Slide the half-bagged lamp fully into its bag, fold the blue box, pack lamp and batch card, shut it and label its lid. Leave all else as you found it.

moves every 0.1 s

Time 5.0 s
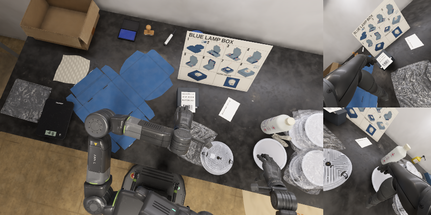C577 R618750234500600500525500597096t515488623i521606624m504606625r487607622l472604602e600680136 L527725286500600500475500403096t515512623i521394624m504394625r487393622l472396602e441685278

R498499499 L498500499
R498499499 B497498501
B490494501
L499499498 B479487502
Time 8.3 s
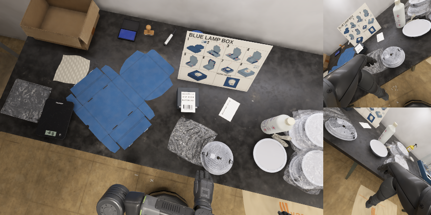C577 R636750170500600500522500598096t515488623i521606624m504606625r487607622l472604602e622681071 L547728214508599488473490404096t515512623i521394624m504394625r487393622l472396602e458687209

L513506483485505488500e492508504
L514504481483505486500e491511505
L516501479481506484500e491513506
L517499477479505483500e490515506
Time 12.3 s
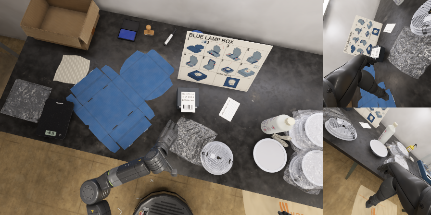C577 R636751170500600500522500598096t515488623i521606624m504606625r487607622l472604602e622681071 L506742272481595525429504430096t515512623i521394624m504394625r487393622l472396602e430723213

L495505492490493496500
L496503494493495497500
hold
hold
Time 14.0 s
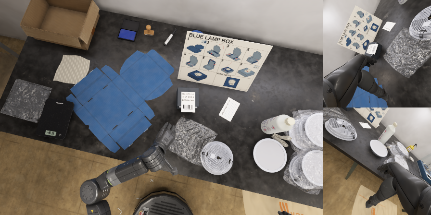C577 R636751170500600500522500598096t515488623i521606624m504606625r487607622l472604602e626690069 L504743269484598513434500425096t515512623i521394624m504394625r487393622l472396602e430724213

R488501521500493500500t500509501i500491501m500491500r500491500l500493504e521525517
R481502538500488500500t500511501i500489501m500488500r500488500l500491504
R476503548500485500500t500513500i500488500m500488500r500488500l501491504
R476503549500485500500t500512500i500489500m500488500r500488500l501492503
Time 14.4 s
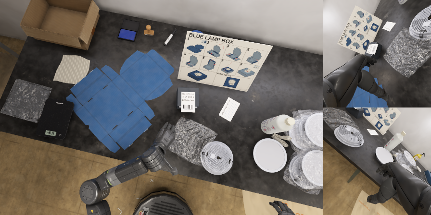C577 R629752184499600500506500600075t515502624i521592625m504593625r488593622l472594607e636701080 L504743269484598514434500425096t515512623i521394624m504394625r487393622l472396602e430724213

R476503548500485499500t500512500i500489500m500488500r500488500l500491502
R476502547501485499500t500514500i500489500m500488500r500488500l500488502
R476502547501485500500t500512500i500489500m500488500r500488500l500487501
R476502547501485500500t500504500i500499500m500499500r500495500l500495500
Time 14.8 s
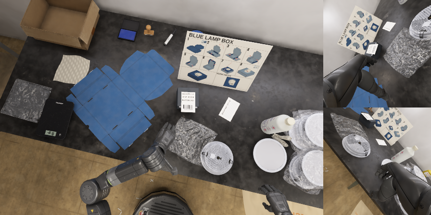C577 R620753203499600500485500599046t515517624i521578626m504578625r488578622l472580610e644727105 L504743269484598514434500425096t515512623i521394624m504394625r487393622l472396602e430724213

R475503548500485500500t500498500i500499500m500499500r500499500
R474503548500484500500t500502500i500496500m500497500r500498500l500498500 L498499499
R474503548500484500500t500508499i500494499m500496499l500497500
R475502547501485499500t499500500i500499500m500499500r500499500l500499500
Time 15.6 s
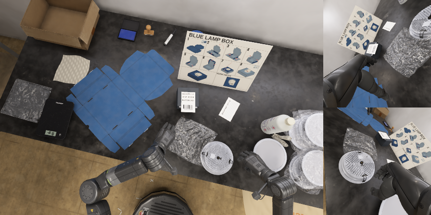C577 R601757241500600499446501584035t515523624i521572625m504574625r488575622l472577609e629743152 L504743269484598514434500425096t515512623i521394624m504394625r487393622l472396602e429724213

R476503547501485500500
R476502547501485500500
R476502547501485500500
R479502542501487499500
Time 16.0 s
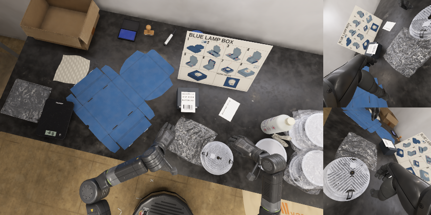C577 R592758260499600499430500571040t515519624i521574625m504574625r488575622l472577609e614738171 L504743269484598514434500425096t515512623i521394624m504394625r487393622l472396602e429724213

R487501525501492499500
hold
hold
hold
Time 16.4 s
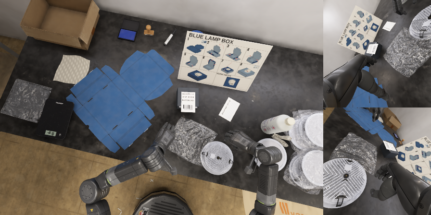C577 R590758264500600500426500568040t515519624i521574625m504574625r488575622l472577609e608734177 L504743269484598514434500425096t515512623i521394624m504394625r487393622l472396602e429724213

hold
hold
hold
R499498498
hold
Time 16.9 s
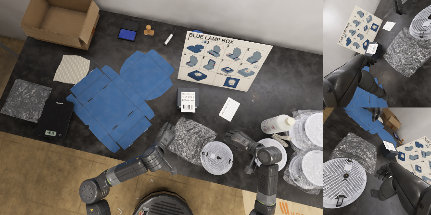C577 R590758264500600500427500568040t515519624i521574625m504574625r488575622l472577609e608734177 L504743269484598513434500425096t515512623i521394624m504394625r487393622l472396602e429724213

hold
R500498499
hold
hold
R499506498
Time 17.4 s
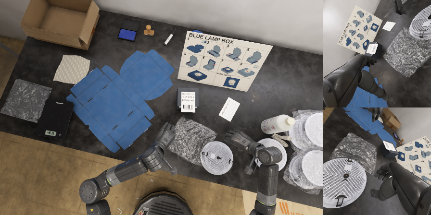C577 R590758264500600500427500568040t515519624i521574625m504574625r488575622l472577609e608734177 L504743269484598513434500425096t515512623i521394624m504394625r487393622l472396602e429724213

R499515498
R500523497
R500525497
R500525498
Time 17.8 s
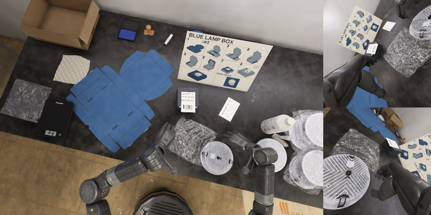C577 R590767264500600500427500568040t515519624i521574625m504574625r488575622l472577609e608738176 L504743269484598513434500425096t515512623i521394624m504394625r487393622l472396602e429724213

R500524498
R497517495
R494508491
R492501488
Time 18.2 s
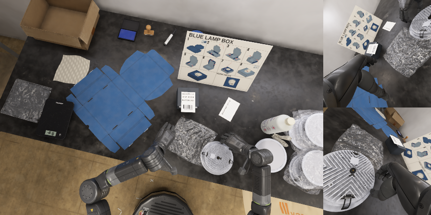C577 R588773262500600500427500568040t515519624i521574625m504574625r488575622l472577609e609743173 L504743269484598513434500425096t515512623i521394624m504394625r487393622l472396602e429724213

R492498487500501500500
R492498487e509505491
R491499487500502500500t501500500
R491500487
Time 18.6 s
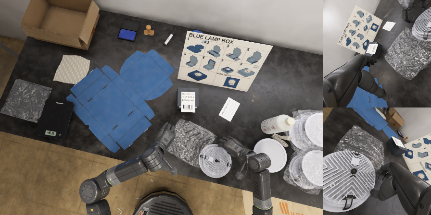C577 R585773257500600500428500569040t514519624i521574625m504574625r488575622l472577609e613746169 L504743269484598513434500425096t515512623i521394624m504394625r487393622l472396602e429724213

R491499487500502501500
R492498487
R492499487500502500500
R492499487500502500500
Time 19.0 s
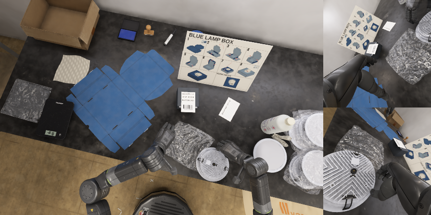C577 R582773252500600500430500571040t515519624i521574625m504574625r488575622l472577609e616749166 L504743269484598513434500425096t515512623i521394624m504394625r487393622l472396602e429724213

R492499487500502500500
R492499487500503500500
R492499487500504500500
R492499487500505500500
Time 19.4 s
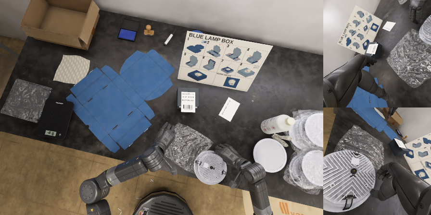C577 R580773248500600500432500574040t515519624i521574625m504574625r488575622l472577609e618751162 L504743269484598513434500425096t515512623i521394624m504394625r487393622l472396602e429724213

R491498487500505500500
R491499487500505500500
R491499487500505500500t501499501
R491499488500504500500
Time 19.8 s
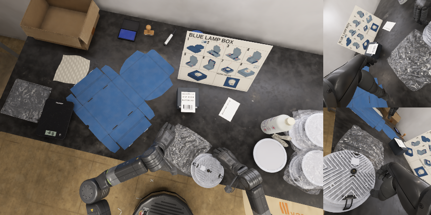C577 R576773243500600501438500579040t515519625i521574625m504574625r488575622l472577609e620753159 L504743269484598513434500425096t515512623i521394624m504394625r487393622l472396602e429724213

R491499489500504500500
R490499489t502500500
R490499489500502500500
R489499489500502500500
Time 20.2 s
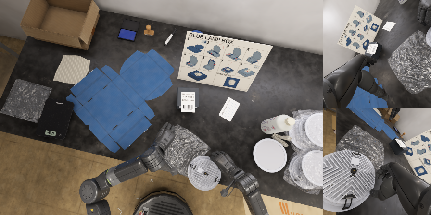C577 R573773239500600501441500581041t516519625i521574625m504574625r488575622l472577609e621754157 L504743269484598513434500425096t515512623i521394624m504394625r487393622l472396602e429724213

R490499489
R492499491t501501499
R496499495500501500500
Rt500501499
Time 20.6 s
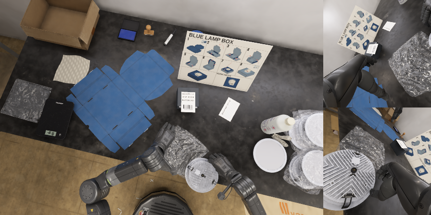C577 R570773236500600501442500582040t516519624i521574625m504574625r488575622l472577609e621755155 L504743269484598513434500425096t515512623i521394624m504394625r487393622l472396602e429724213

Rt499500500
hold
R501493499501500501500t499495500i500505500m500504500r500504500l500504500 L500501499t500497501i500503501m500504500r500504500l500503502
R506475498504501503500t499490500i500510500m500510500r500510500l501507500 L500509501500499500500t500496501i500505501m500505500r500505500
R511461493508502505500t500488500i500512500m500512500r500512500l500511500 L499517503500498500500t500495501m500505500r500505500l500503502
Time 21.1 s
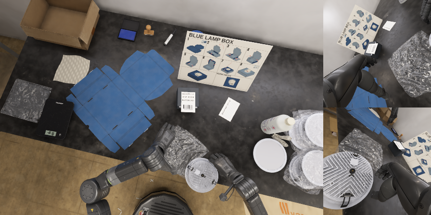C577 R572768236498600504443496582053t515513624i521581626m504581625r488581622l473582610e622754155 L504746270484598513435500424096t515509624i521399625m504398625r488397622l472398604e429725213

R512464482513502508500 L499521504500497500500t500496501i500504500m500504500r500504500l500503501
R511478470516503510500 L499521503500497500500t500494501i500502500m500501500r500502500
R510487463517503511500l500501500 L500521503500497500500t500499500i500501500m500501500
R509490461518503511500e523503432 L500521503500497500500l501502501e500508499
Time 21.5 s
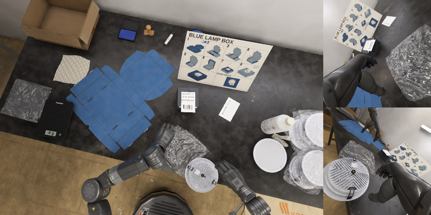C577 R576759226485596525449471581065t515507624i521587625m504587625r488587622l472589609e631755139 L504754272483598512438499422089t515504625i521401625m504400625r488400622l472401605e429729213

R508492462518503511500 L499521504500497500500
R507494463517503511500 L498521504500497500500
R505497466516503510500e513480431 L498520504501497500500
R502500470516503509500e512464438 L499519504501497500500l500499500
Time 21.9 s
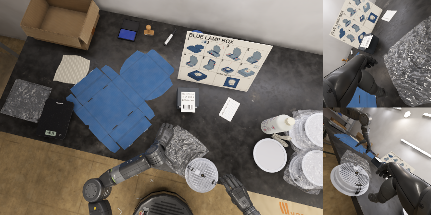C577 R578756213474584547458446573065t515506624i521587625m504587625r488588622l472589609e638751111 L504763273483598512441500419090t515506624i521401625m504400625r488400622l473403606e429732212

R498505474515502508500e508461451 L499517503
R493508477513501507500e501479463 L499516502500498499500l499498499
R490511479513501507500e492507467 L499514502500498499500
R489514477514502508500e481530465 L499508502
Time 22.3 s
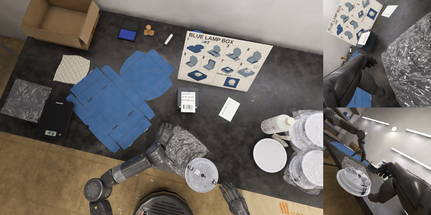C577 R576759204467570563466429562065t515506624i521587625m504587625r488588622l472589609e639743093 L504769275483598511444500417090t515506624i521401625m504400625r488400622l473403606e430735212

R488518475516502509500 L499502500
R488520473518503509500
R487520474519503509500
R488520477518503509500e476521476
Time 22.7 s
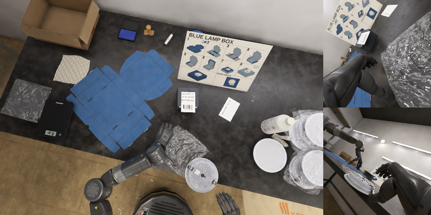C577 R571766195462548579478412543065t515506624i521587625m504587625r488588622l472589609e628758078 L504769274483598512444500417090t515506624i521401625m504400625r488400622l473404606e430736212

R489520482518502509500
R491520489519503509500
R492520495519503509500
R494520501519502509500
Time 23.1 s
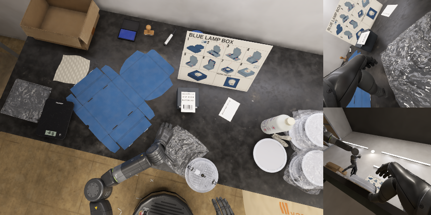C577 R568773192462522590492402520065t515506624i521587625m504587625r488588622l472589609e619767075 L504770275483598512444500417090t515506624i521401625m504400625r488400622l473404606e430736212

R495519505518501507500
R496512505512501505500
hold
hold
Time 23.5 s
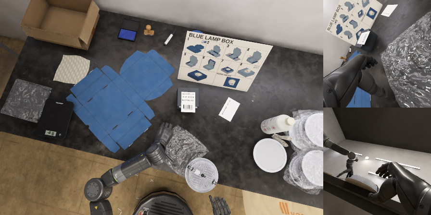C577 R567777193462506592498400506065t515506624i521587625m504587625r488588622l472589609e613777080 L504770275483598512444500417090t515506624i521401625m504400625r488400622l473404606e430736212

hold
hold
R497499507 L499505500
R494498514 L499510500
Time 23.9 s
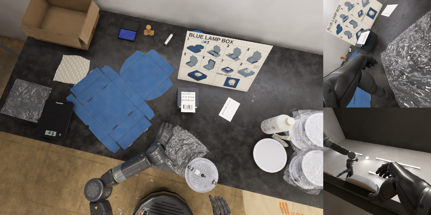C577 R566777195462507592498400506065t515506624i521587625m504587625r488588622l472589609e613777080 L504771275483598512444500417090t515506624i521401625m504400625r488400622l473404606e430736212

R491498519 L499513500
R491498519 L499511500500501500500
R491498519 L499509499
R492498517 L499506499
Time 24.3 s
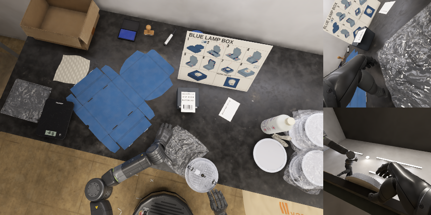C577 R563777203462507592498400506065t515506624i521587625m504587625r488588622l472589609e610782087 L503775275483598511443500418090t515506624i521401625m504400625r488400622l473404606e430738211

R493497514 L499504499
R495498511 L499504499
R496498509 L500504499
R496499507 L500503500
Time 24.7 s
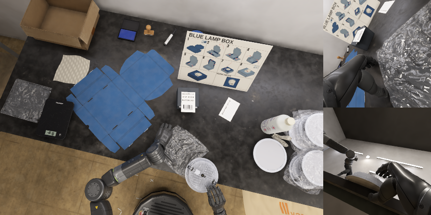C577 R561776207462507592498400506065t515506624i521587625m504587625r488588622l472589609e608785091 L503777275483598512443500418090t515506624i520401625m504400625r488400622l473404606e429739211

R496499506
R497499506 L499503500
L499503499i501499500
hold
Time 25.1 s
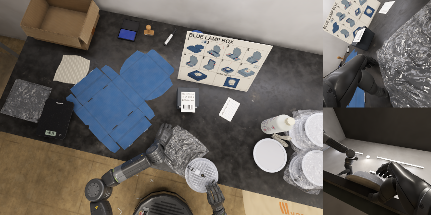C577 R560776209462507592498400506065t515506624i521587625m504587625r488588622l472589609e608787094 L504777275484598513443501418090t515506624i520402625m504400625r488400622l473404606e429740211

Li501498500
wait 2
Rt500506500i500495500m500495500r500495500l500497500
hold
Rt500506500i500495500m500495500r500495500l500497500
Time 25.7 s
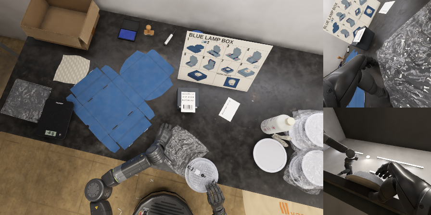C577 R560776209462507592498400506057t515511624i521583625m504583625r488583622l472586609e608787093 L503777275484598513443501418090t515506624i520401626m504400625r488400622l473404606e429740211

Rt500505500i500495500m500495500r500495500l500496500 Li502498499
Rt500504500i500495500m500495500r500495500l500496500
Rt500504500i500495500m500495500r500495500l500496500
Rt500504500i500495500m500495500r500495500l500497500 L500503500499501501500
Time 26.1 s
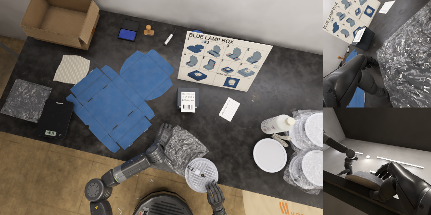C577 R560776209462507592498400506046t515516624i521577625m504577625r488578622l472581610e608787093 L503777275484598513443501418090t515506624i521401625m504400625r488400622l473404606e429740211

Ri500495500m500495500r500495500l500496500
Rt499504500i500495500m500495500r500495500l500496500
Ri500495500m500495500r500495500l500496500
Rt500504500i500495500m500495500r500495500l500496500
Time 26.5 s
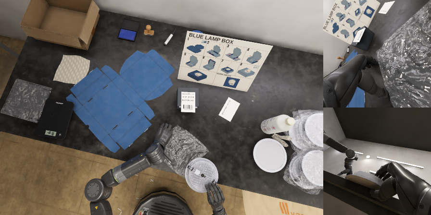C577 R560776209462507592498400506036t515520624i521571626m504571625r488571622l472576610e608787093 L503777275484598513442501418090t515506624i521401625m504400625r488400622l473404606e429740211

Rt500504500i500495500m500495500r500495500l500496500 Li501499500
Rt500504500i500499500m499500500r500495500l500496500
Rt500504500m500501500r500499500l500496500
Rt500501500i500498500m500499500r500499499l500494500
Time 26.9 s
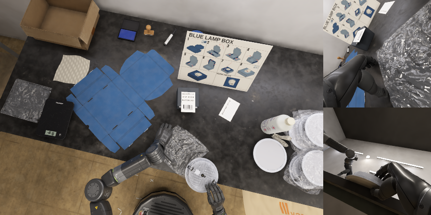C577 R560776209462507592498400506032t515523624i521570626m504571626r487569622l472571610e608787093 L503777275484598513442501418090t515506624i521401625m504400625r488400622l473404606e429740211

Rt501510498i500491498m501495499r500497499l500493500
Rt502521494i500485496m500492498r500496499
Rt503528491i499482495m500491497r500495499
Ri499483495
Rt502528491i499482495m500490497r501495499l501498500
hold
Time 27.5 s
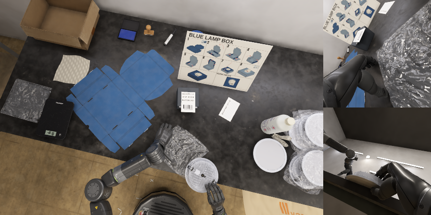C577 R560776209462507592497400506028t515525624i521568626m504568625r488568622l472564610e608787094 L503777275484598513442501418090t515506624i521401625m504400625r488400622l473404606e429740211

Li502499501
Rm501491497
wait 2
L500502499t500498500i501496499
Lt500494501i500499500m500502500
Lt500489502i499502501m500503501
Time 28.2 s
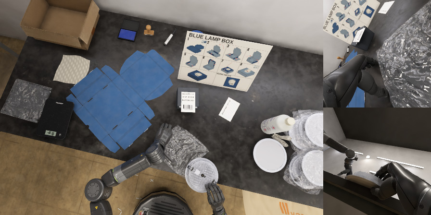C577 R560776209462507592498400506028t515525624i521568626m504568626r488568622l473564610e608787094 L503777275484598512442501418090t515505624i521399626m504400625r488400622l473404606e429740211

Lt500490502m500503500
Lt500493501
Lt501496501
Lt501497500i501500500m500499500
Lt501499500i501499500
